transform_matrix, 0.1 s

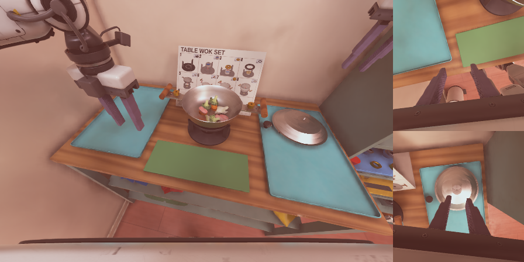R 574 -502 310, 15 -8 -99, -46 -89 0, 34. L 418 201 207, 0 0 -100, -29 -96 0, 58. Base. Head 0 50. Camera 147 1 493, 64 0 -77, 0 -100 0
right matrix: 0.877 -0.455 0.153 0.574 -0.448 -0.890 -0.079 -0.502 0.172 0.001 -0.985 0.310; gripper: 0.034
left matrix: 0.956 -0.292 0.001 0.418 -0.292 -0.956 0.000 0.201 0.001 0.000 -1.000 0.207; gripper: 0.058
base: 0.000 0.000 0.000
head: 0.000 0.873

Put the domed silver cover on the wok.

right matrix: 0.876 -0.457 0.154 0.572 -0.450 -0.890 -0.078 -0.505 0.173 -0.001 -0.985 0.310
left matrix: 0.956 -0.293 0.001 0.418 -0.293 -0.956 0.002 0.199 0.000 -0.002 -1.000 0.207
base: 0.000 0.000 0.012
